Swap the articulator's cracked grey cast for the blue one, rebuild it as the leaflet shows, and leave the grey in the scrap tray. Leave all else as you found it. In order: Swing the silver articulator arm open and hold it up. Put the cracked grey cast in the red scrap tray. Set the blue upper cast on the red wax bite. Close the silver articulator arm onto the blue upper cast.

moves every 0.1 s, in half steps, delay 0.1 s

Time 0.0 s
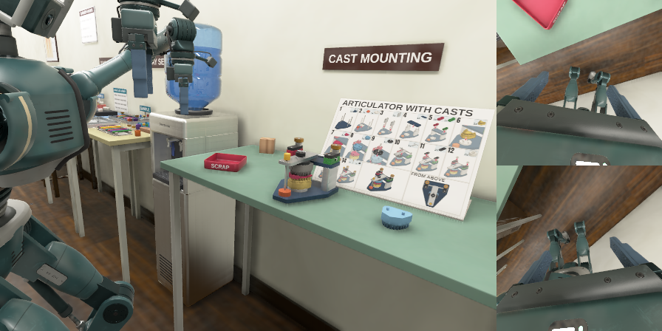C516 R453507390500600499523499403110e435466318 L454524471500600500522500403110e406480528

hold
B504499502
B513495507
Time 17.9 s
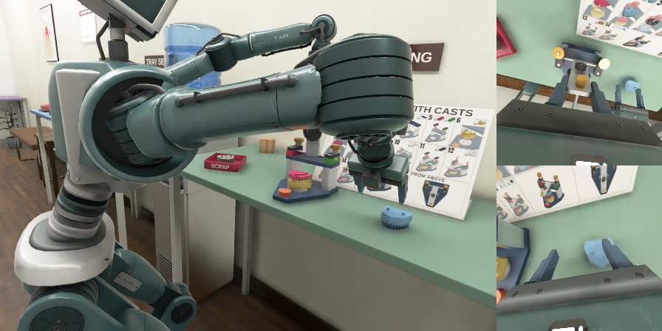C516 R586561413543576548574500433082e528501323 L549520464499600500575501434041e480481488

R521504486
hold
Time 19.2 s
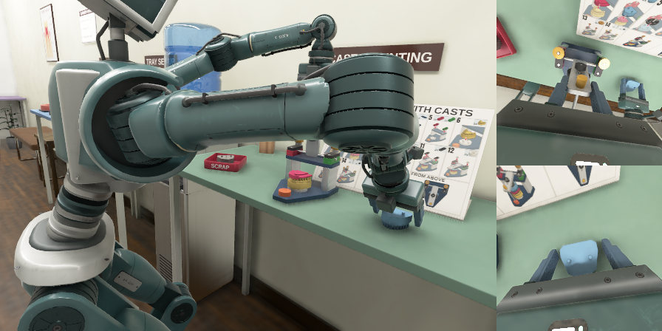C516 R591571412545577546571500430082e530503326 L549520464499600500575501434041e480481488

hold
hold
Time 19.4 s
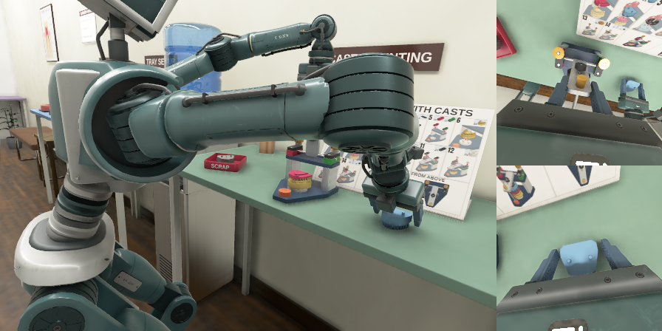C516 R591571412545577546571500430071e530503326 L549520464499600500575501434041e480481488

hold
hold
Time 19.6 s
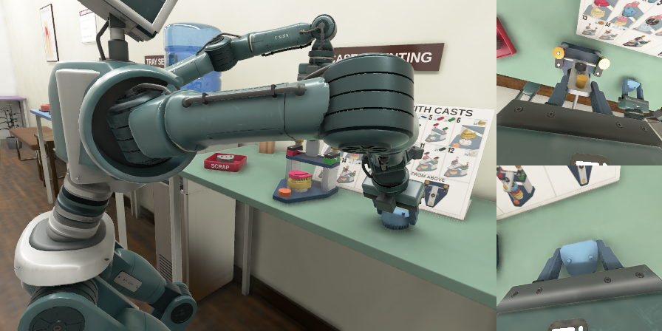C516 R591571412545577546571500430062e530503326 L549520464499600500575501434041e480481488

hold
R500496500
R500484500
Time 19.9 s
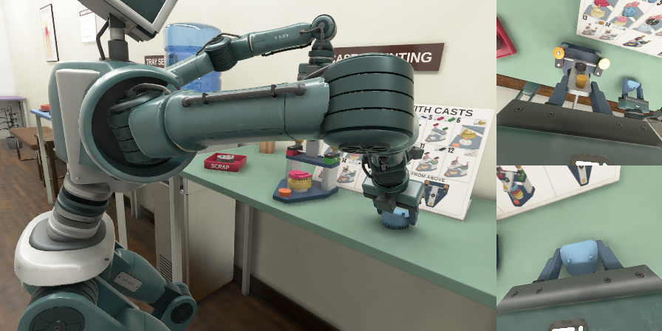C516 R591571412545577546571500430062e530503326 L549520464499600500575501434041e480481488

R500464502
R499444504
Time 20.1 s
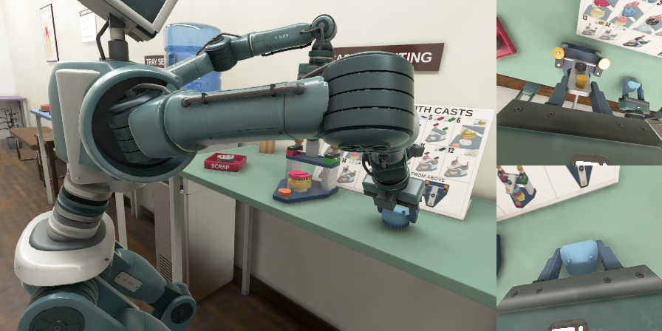C516 R591569412545577546571500430062e530503326 L549520464499600500575501434041e480481488

R481436513500498500500
R454438530
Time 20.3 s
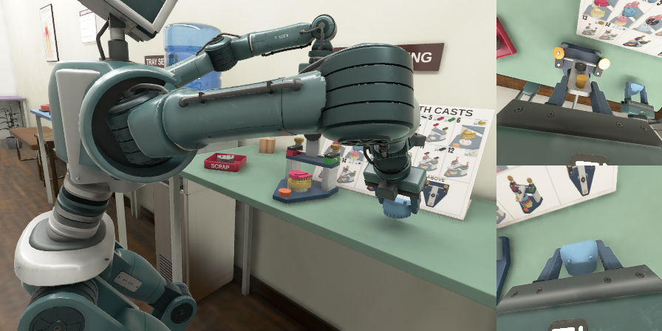C516 R591562412545577546571500430062e529501325 L549520464499600500575501434041e480481488

R431450544500498500500
R417466554500496500500e499470514
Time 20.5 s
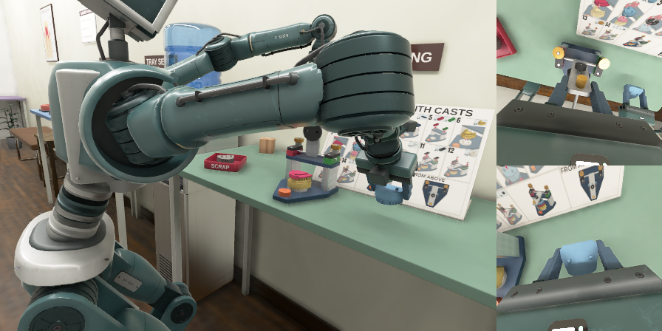C516 R582555417545577546572499431062e528497325 L549520464499600500575501434041e480481488

R412480559e504470523
R407484560500496500500e507472530
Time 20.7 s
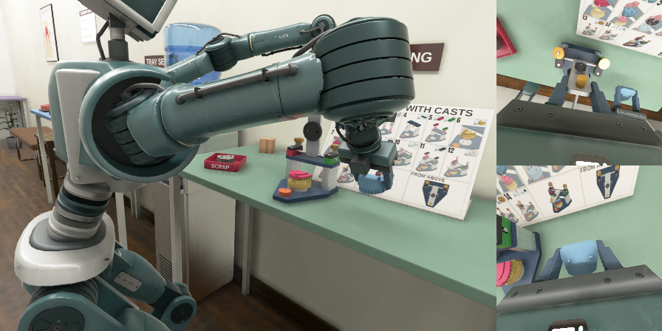C516 R573553423545576547573499432062e528494327 L549520464499600500575500434041e480481488

R408486558e510476536
R410488557e512476545
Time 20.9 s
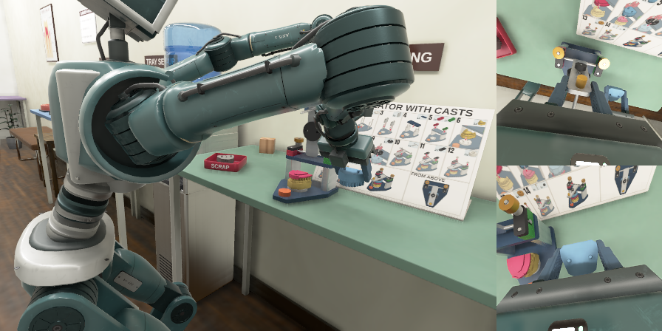C516 R565551428544576547574499432062e529493329 L549520464499600500575501434041e480481488

R410492559500496502500e512474555
R411494563e514476566
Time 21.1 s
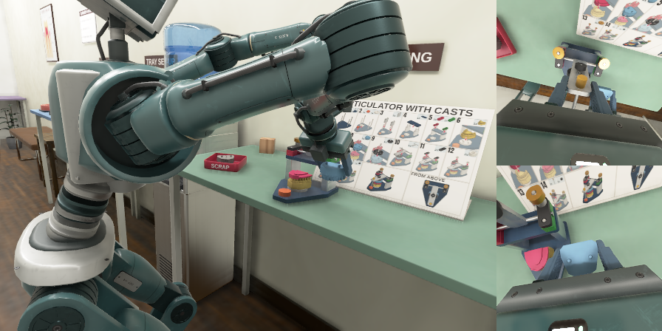C516 R553550436544577547574499433062e531489337 L549520464499600500575501434041e480481488

R424500571e516478580
R450510580502498500500e515484594
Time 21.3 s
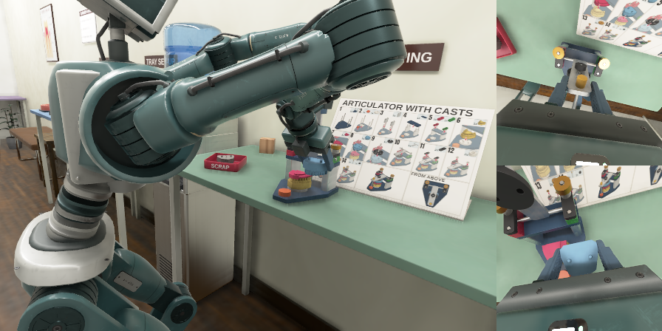C516 R545550443543577548575499434062e532486346 L549520464499600500575501434041e480481488

R476518577e515498586
R495520560500498500500
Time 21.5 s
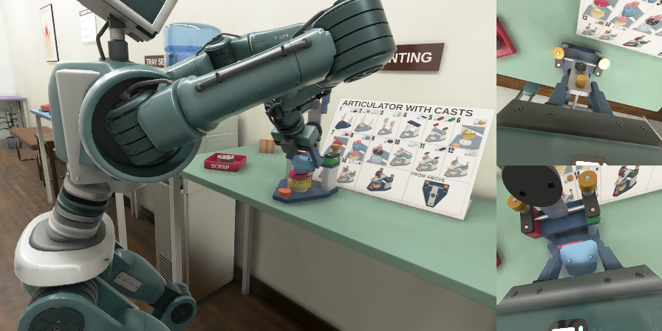C516 R542552451543576548575499434062e534485355 L549520464499600500575501434041e480481488

R501516537
R503508515
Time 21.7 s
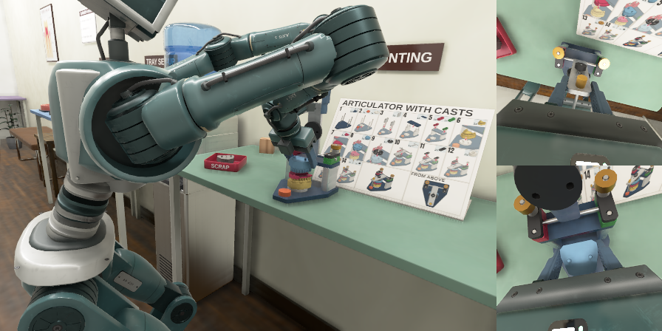C516 R542553455543577548575499434062e534486359 L549520464499600500575501434041e480481488

R502502502
hold
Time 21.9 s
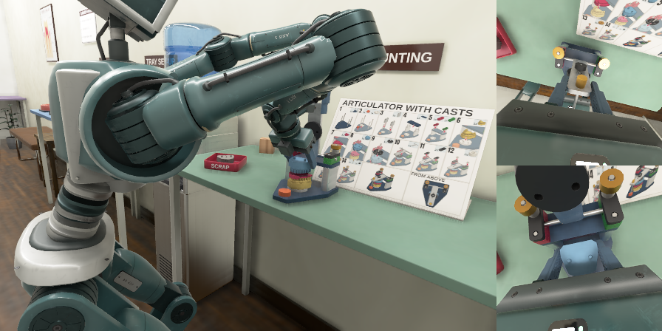C516 R542554456543576548576499434062e535487361 L549520464499600500575501434041e480481488

hold
R502504498
R502506498500498500500
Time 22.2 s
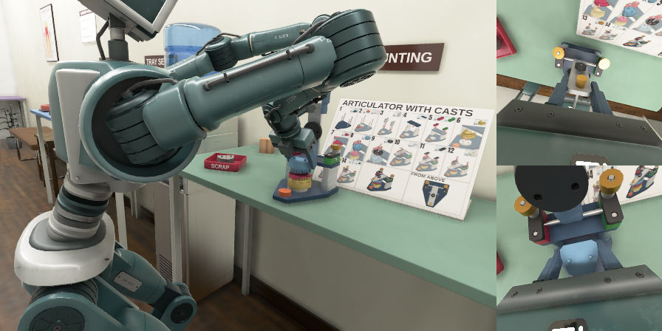C516 R542554456543576548576499435062e535487361 L549520464499600500575501434041e480481488

R500508500
R500506500
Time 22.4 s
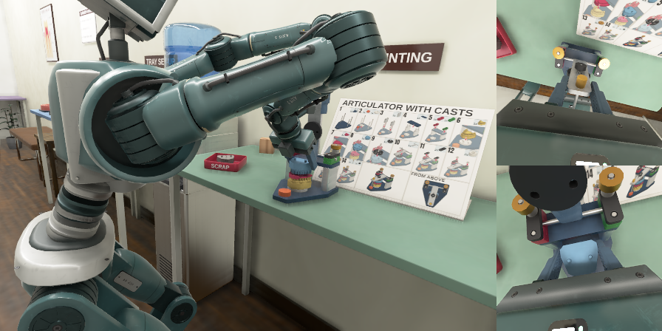C516 R542555456542576549576499435062e535488360 L549520464499600500575501434041e480481488

R500506500
R500504500
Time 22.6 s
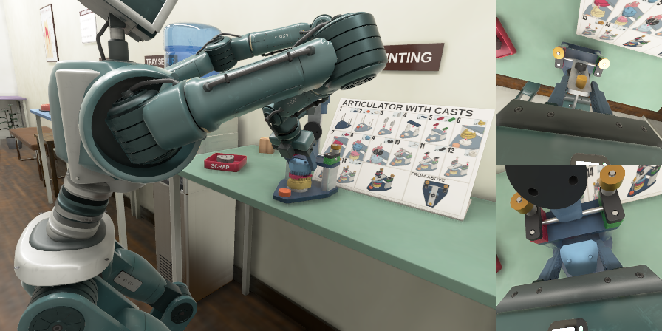C516 R542556456542576549576499435062e535488361 L549520464499600500575501434041e480481488

hold
hold
R500502500
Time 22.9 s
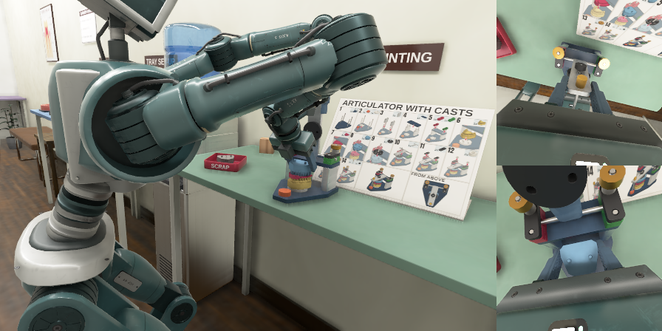C516 R542556456542576549576499435062e535488361 L549520464499600500575501434041e480481488

R500502500500500500522
hold
hold
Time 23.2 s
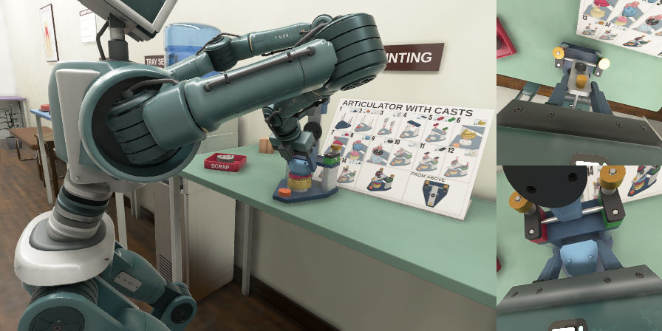C516 R542556456542576549576499435069e535488361 L549520464499600500575501434041e480481488

hold
hold
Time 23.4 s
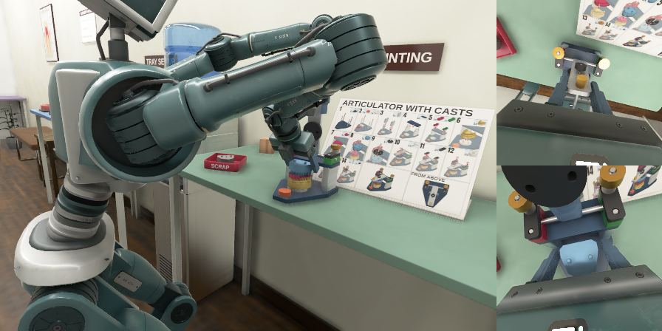C516 R542556456542576549576499435084e535488361 L549520464499600500575501434041e480481488

hold
R498498498
R490486488
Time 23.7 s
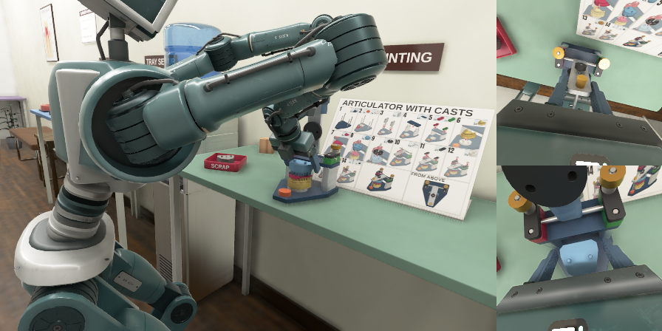C516 R542556456542576549576499435084e535488361 L549520464499600500575501434041e480481488

R480472476
R473458458
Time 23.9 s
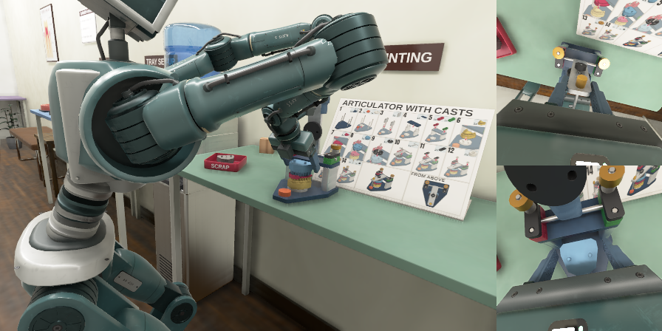C516 R541555455542576549576499435084e535487359 L549520464499600500575501434041e480481488

R478450445497504504500
R513458439492508509500
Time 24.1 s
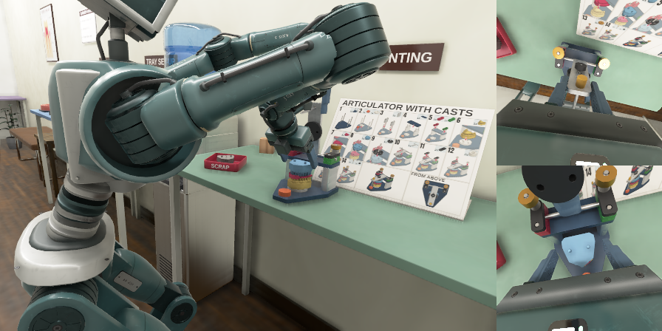C516 R538549449542577549576499435084e532483352 L549520464499600500575501434041e480481488

R554474439487512514500
R579484437487514518500e487504449
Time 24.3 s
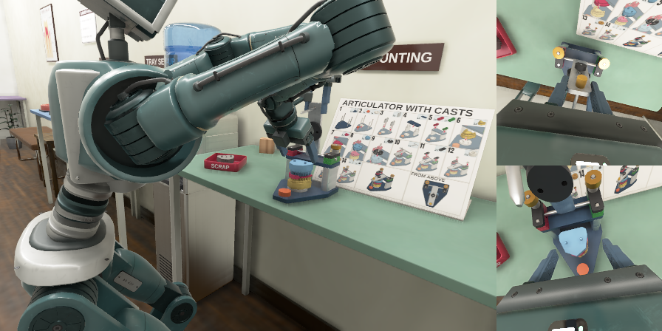C516 R540545443541580544574500432084e531483345 L549520464499600500575501434041e480481488

R584488440487516518500e489504459
R584488440485516516500
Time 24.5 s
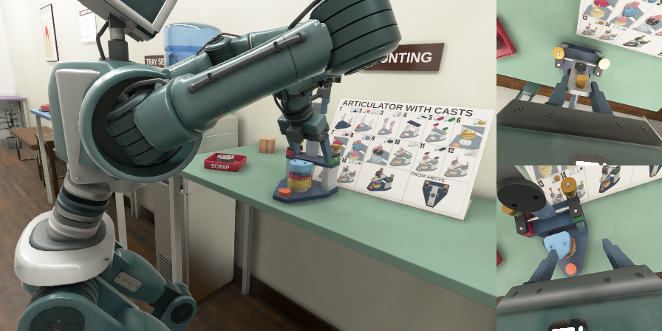C516 R547544438539583540571501429084e530483342 L549520464499600500575501434041e480481488

R584488442485516516500
R584488440485516516500
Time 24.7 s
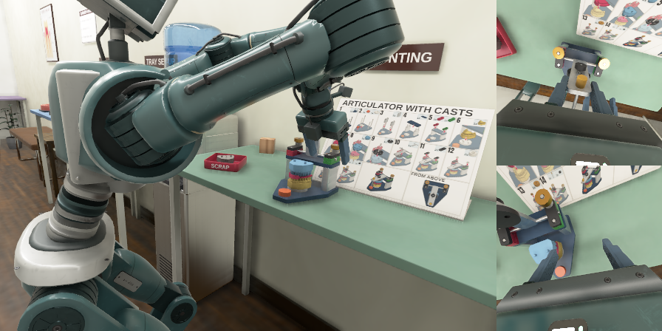C516 R558542430535588531565501424084e529485338 L549520464499600500575501434041e480481488

R580488444485514516500
R568490452487512514500
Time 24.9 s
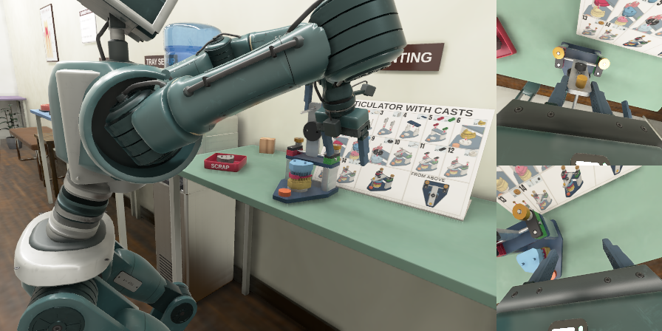C516 R567541424531592525561501421084e530486338 L549520464499600500575501434041e480481488

R552492463490510510500
R530494479
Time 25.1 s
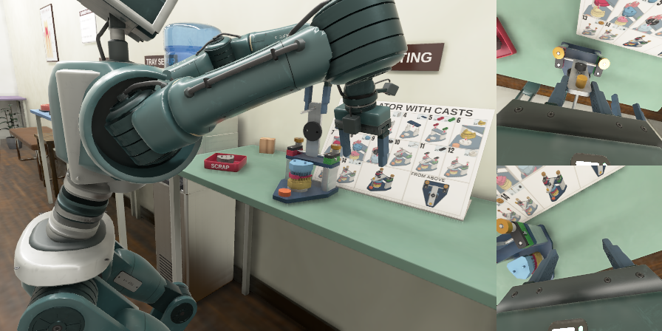C516 R573540419526594520558501418084e530486339 L549520464499600500575501434041e480481488

hold
hold
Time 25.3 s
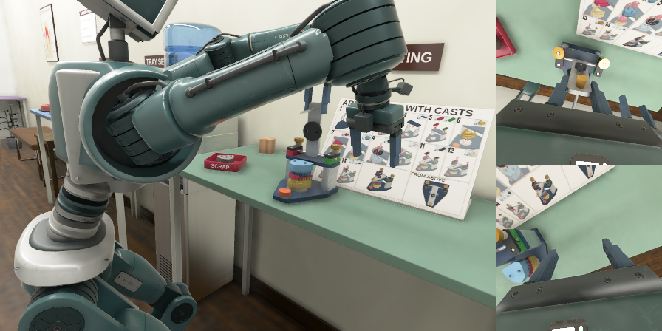C516 R576539417525595518557500418084e530487339 L549520464499600500575501434041e480481488

R500502500500502500500
hold
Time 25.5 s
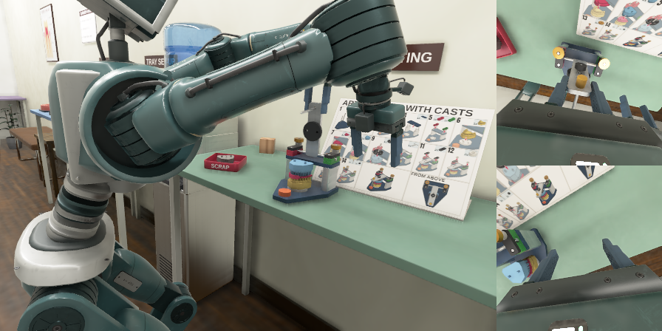C516 R576539417526595518557500418084e530487339 L549520464499600500575501434041e480481488

hold
L488502486
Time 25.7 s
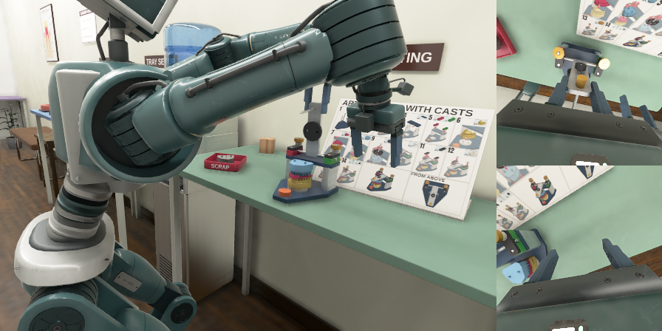C516 R576539417526595518556500417084e530487339 L549520464499600500575501434041e480481488

L475504471
L463510457
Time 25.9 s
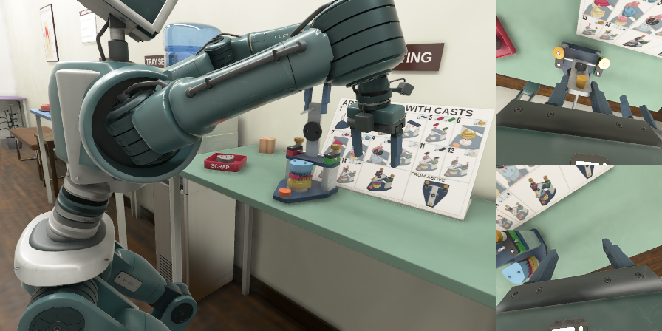C516 R576539417526595518556500417084e530487339 L548520463500600500575500434041e479479490

L458518452
L459526450e487488516
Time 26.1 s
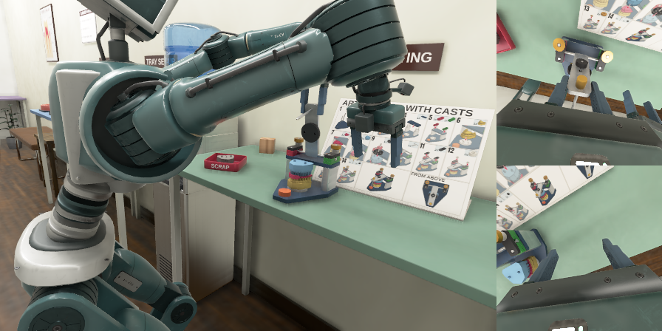C516 R576539417526595518556500417084e530487339 L544522458500600501575500434041e477478492

L460534452e490492512
R500500500 L462542454e496500509
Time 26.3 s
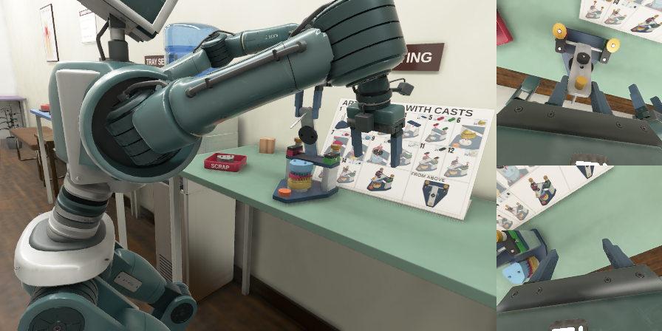C516 R576539417526595518556500417084e530486339 L540524454500600501575500434041e476477493

L465548459e499506508
Re498492502 L470556464e503508507
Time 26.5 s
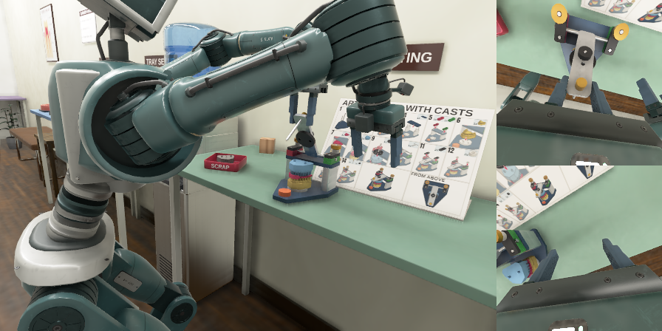C516 R576539417526595518556500417084e530487339 L535529448500600501575500434041e476477494

L475558469
L480562476
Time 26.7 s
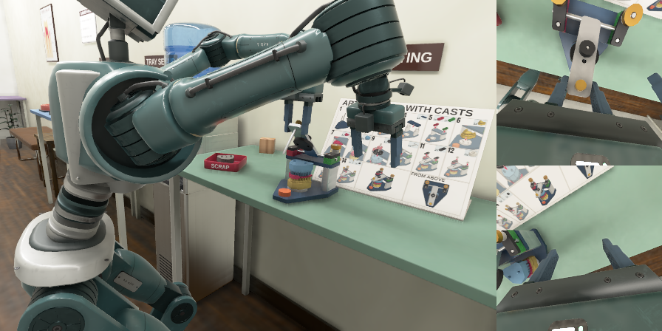C516 R576539417526595518556500417084e530485339 L532535444500600500575500434041e476478494

L483564481
L490556488
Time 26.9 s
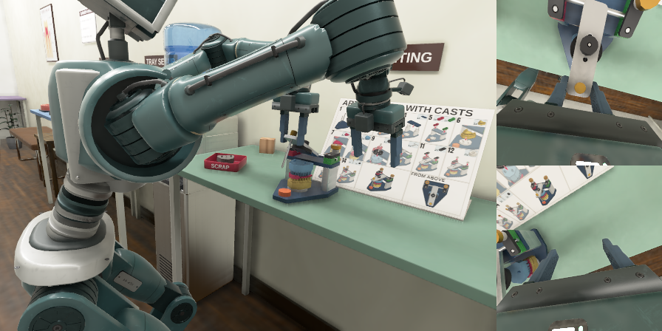C516 R576539417526595518556500417084e530486339 L529542441500600500575500434041e477480495

L493542493
L498520498
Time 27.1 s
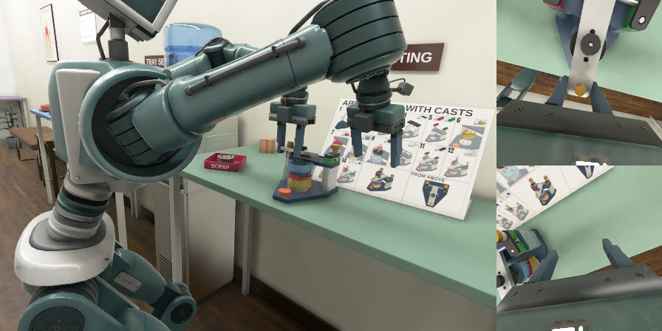C516 R576539417526595518556500417084e530486339 L528548440500600500575500434041e478482495

L500508500
L500500500
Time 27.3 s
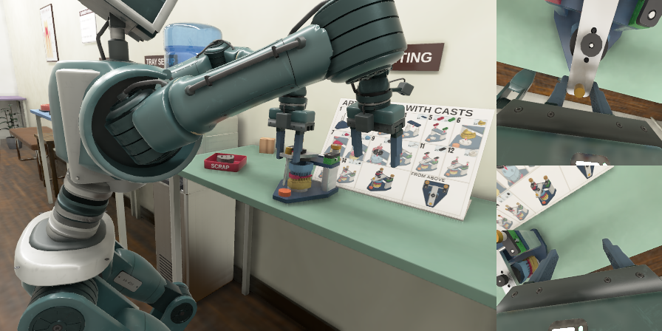C516 R576539417526595518556500417084e530486339 L528549440500600500575500434041e478483495

hold
hold
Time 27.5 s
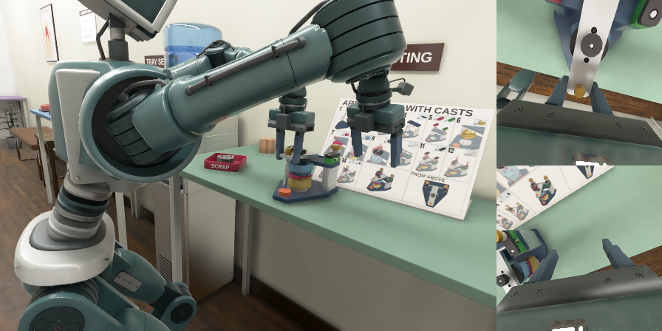C516 R576539417526595518556500417084e530486339 L528550440500600500575500434041e478483495

hold
hold
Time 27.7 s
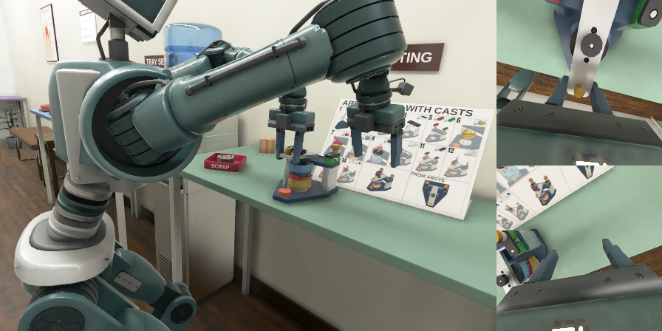C516 R576539417526595518556500417084e530486339 L528550440499600500575500434040e478483495

L500502500
L500506500
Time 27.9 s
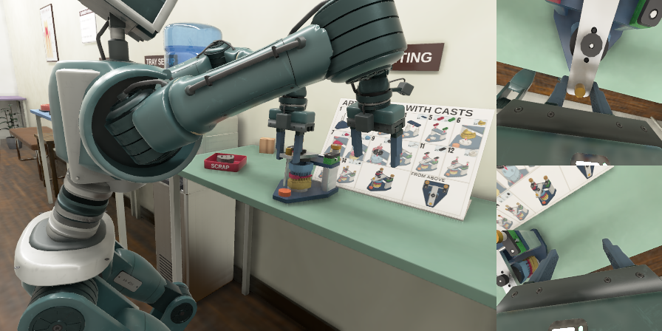C516 R576539417526595518556500417084e530486339 L528550440499600500575500434040e478483495

L500510500
L500512500
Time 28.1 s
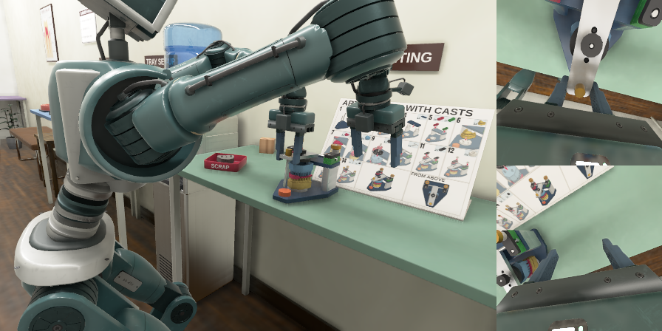C516 R576539417526595518556500417084e530486339 L528551440499600500575500434041e479483495

L500510500
L500510500
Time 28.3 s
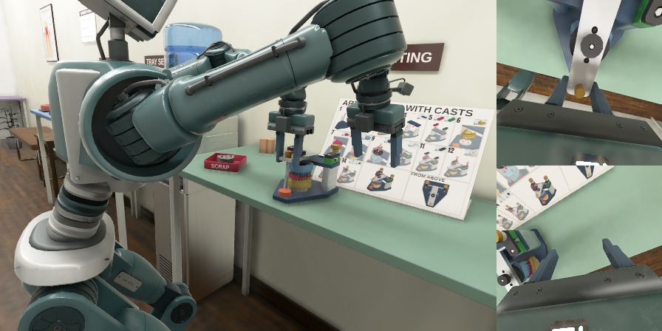C516 R576539417526595518556500417084e530486339 L528552440500600500575500434041e479484495

L500510500500500500500
L500510500
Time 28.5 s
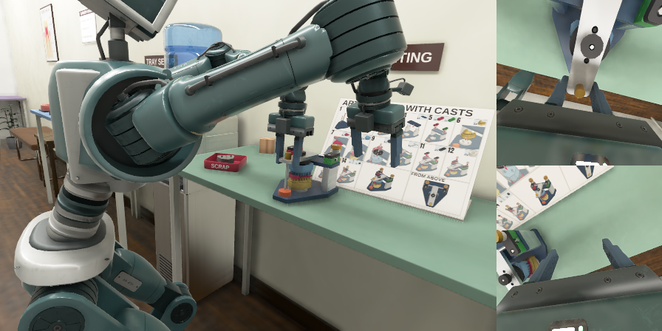C516 R576539417526595518556500417084e530486339 L528553440500600500575500434041e479484495

hold
hold
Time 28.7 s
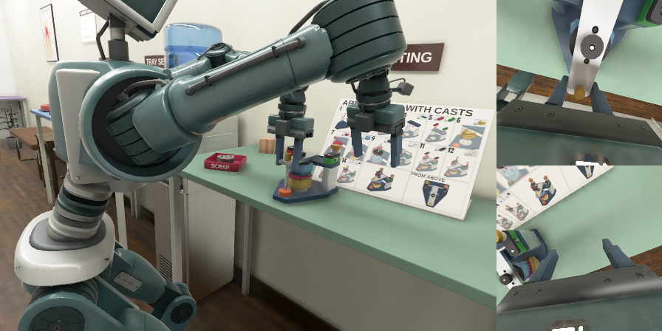C516 R576539417526595518556500417084e530486339 L528554440500600500575500434040e479484495

hold
L500502500500500500522
hold
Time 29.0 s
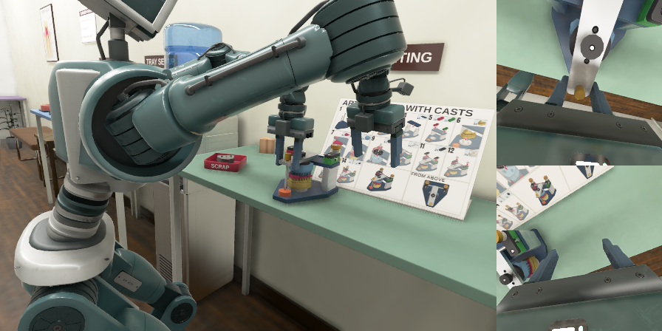C516 R576539417526595518556500417084e530486339 L528554440500600500575500434040e479485495

hold
hold
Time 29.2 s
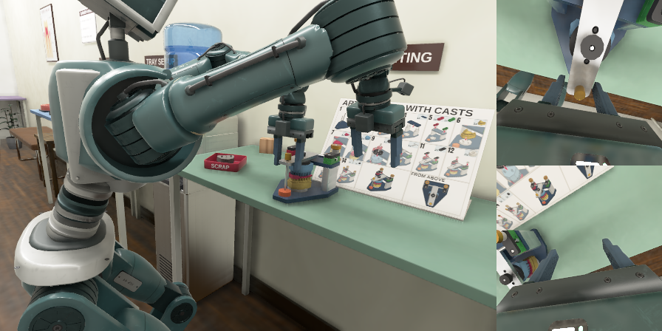C516 R576539417526595518556500417084e530486339 L528554440500600500575500434057e479485495

hold
hold
L500490500
